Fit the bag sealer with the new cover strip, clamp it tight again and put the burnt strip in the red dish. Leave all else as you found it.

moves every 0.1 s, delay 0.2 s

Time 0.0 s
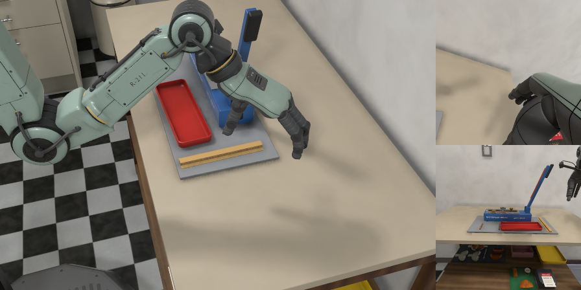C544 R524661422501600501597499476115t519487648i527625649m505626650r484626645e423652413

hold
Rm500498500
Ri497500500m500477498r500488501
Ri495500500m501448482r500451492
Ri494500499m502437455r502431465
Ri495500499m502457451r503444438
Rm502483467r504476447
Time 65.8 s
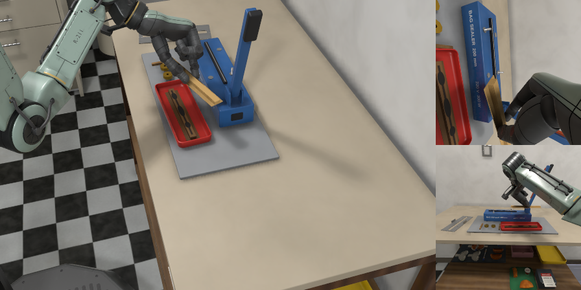C544 R485671485542572445577503563002t519540649i521570651m508553582r487549573e407653424

R498500532498517497500
R504502531498513497500
R512506531499509498500
R521509531500504498500
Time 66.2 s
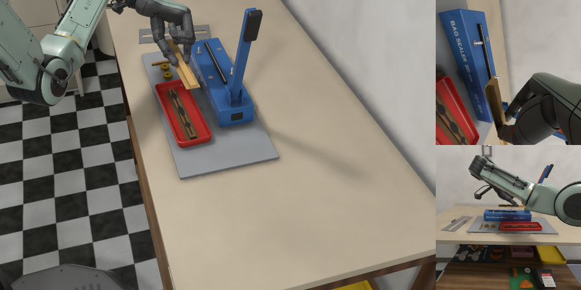C544 R478669502524566429595499531002t519540649i521570651m508553582r487549573e413645449

R528512530
R531513529501498498500
R528513525
R523512521502498499500
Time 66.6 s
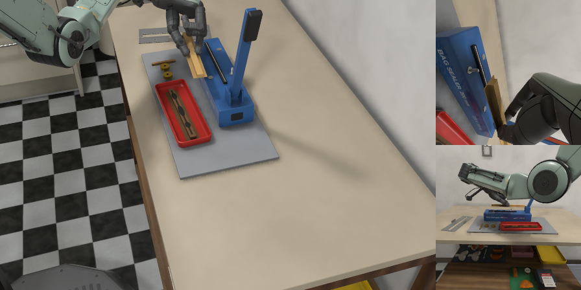C544 R486673516520564425597496523002t519540649i521570651m508553582r487549573e419635467

R519513518502497499500
R512517510
R505519504
R502512501
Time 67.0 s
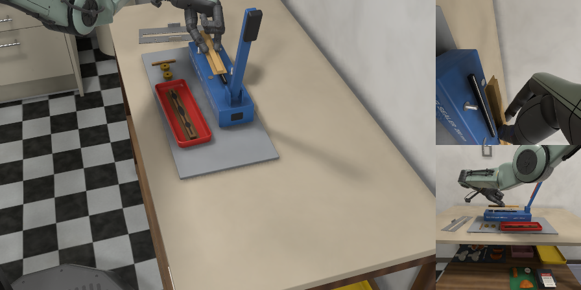C544 R497678526523564426597494524002t519540649i521570651m508553582r487549573e426623478

R500504500
hold
hold
hold
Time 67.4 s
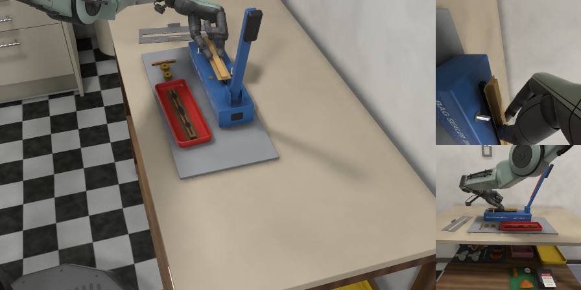C544 R498683527523564427597494525002t519540649i521570651m508553582r487549573e427621481

hold
R501501500501499501500
R501502500501498502500
R500501500500498501500
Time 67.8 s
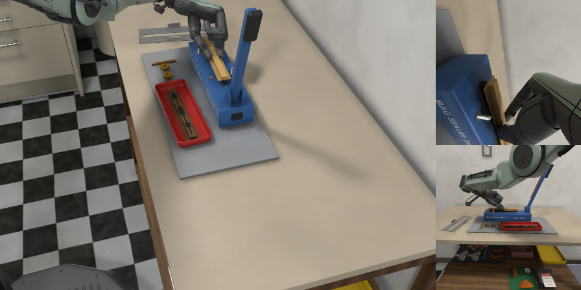C544 R498683527524565427596494526002t519540649i521570651m508553582r487549573e427621480

hold
hold
R500501500
hold
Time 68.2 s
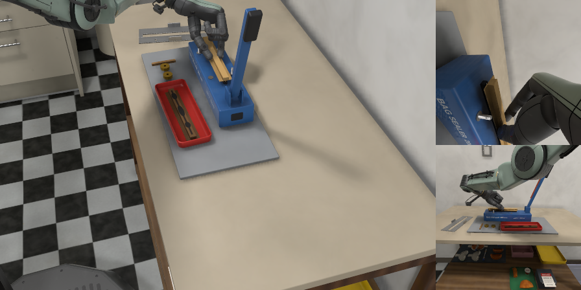C544 R498684527524565428596495528002t519540649i521570651m508553582r487549573e427623479

R500501500
R500502500
R500504500500499500500
R500505500
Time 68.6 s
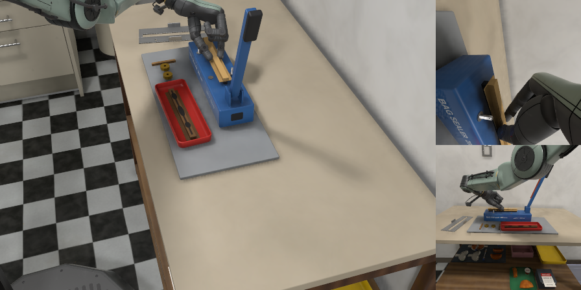C544 R498684527524565428596495528002t519540649i521570651m508553582r487549573e427622479

R500505500
R500504500
R500503499
R500502500
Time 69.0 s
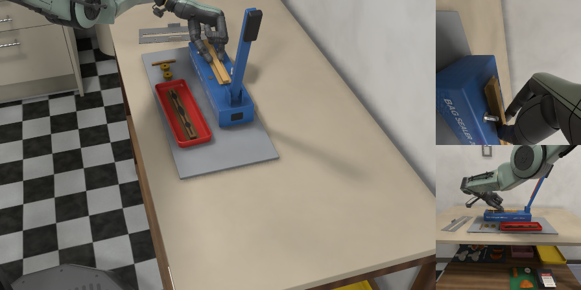C544 R498686527525565428596495529002t519540649i521570651m508553582r487549573e427622479

hold
R500501500
hold
hold
Rt501504499i500496499
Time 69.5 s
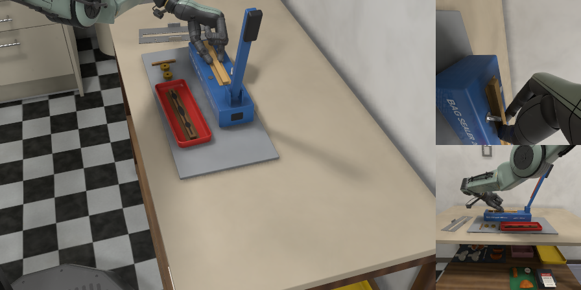C544 R498687527525565428596495529002t519540649i521570652m508553582r487549573e427621480

Rt500499500i500499500
Ri500501500
Rt500499500
Rt500499500i500501500
R500500499501500500500t500498500i500502500
Rt500495500i499506499
R500498500t501491499i499510498m500500503r500499503
R500488501499499500500t502488499i499513498r500499505
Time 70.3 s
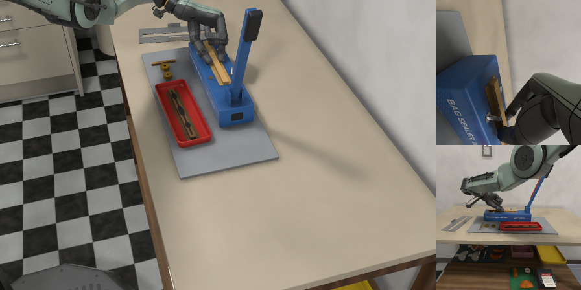C544 R498687527525566429596495529005t518538649i521572651m508553582r487549573e427622479

R498478503499497501500t501489500
R494482509500492501500t500491500i499508500m500500503r500500503
R490493513501486501500t500492501i499508501
R489498516501483502500t500491500i500509501m500500503
